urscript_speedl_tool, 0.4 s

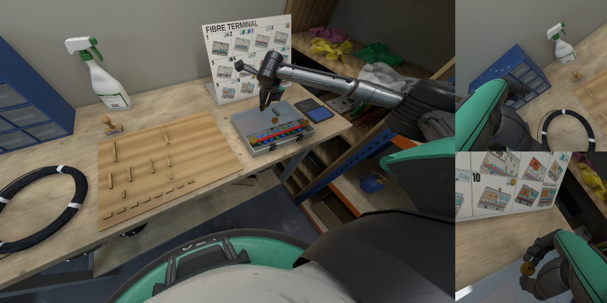R 157 400 513, -1 100 -1, 52 1 85, 22, tips 15 28 124, 24 65 126, 6 65 125, -9 42 57, -22 41 51. L -462 62 133, 1 100 0, 45 0 -89, 96, tips 15 12 123, 21 -106 124, 4 -106 125, -13 -107 122, -28 -104 102. Base. Head -18 52. Camera 1363, 1 82 57, 100 -2 0

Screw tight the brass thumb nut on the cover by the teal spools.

speedl(in_tool([0.000, -0.004, -0.003, 0.01, 0.01, -1.88]), a=5) # right
rq_move(172) # right
set_thumb([0.000, -0.014, 0.001]) # right
set_index([0.000, 0.008, 0.000]) # right
set_middle([0.000, 0.007, 0.001]) # right
set_ring([0.000, -0.004, 0.016]) # right
set_little([0.000, -0.004, 0.011]) # right
speedl(in_tool([0.000, 0.000, 0.000, 0.00, 0.00, 0.00]), a=5) # left
rq_move(0) # left
set_thumb([0.000, 0.000, 0.000]) # left
set_index([0.000, 0.000, 0.000]) # left
set_middle([0.000, 0.000, 0.000]) # left
set_ring([0.000, 0.000, 0.000]) # left
set_little([0.000, 0.000, 0.000]) # left
set_base([0.000, 0.000, 0.000])
set_head([0.00, 0.00])
